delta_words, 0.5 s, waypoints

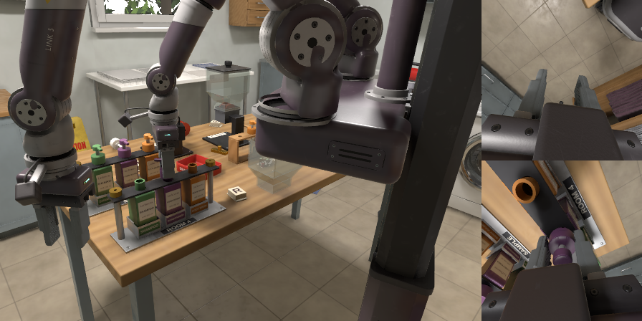R -171 371 775, 0 100 0, 35 -1 -94, 35. L -278 356 474, -1 100 0, 100 1 -6, 41. Base. Camera 521, 1 40 92, 100 -3 0

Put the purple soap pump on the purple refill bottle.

R away 1 tipaway 0 open 31 L right 0 B500500500
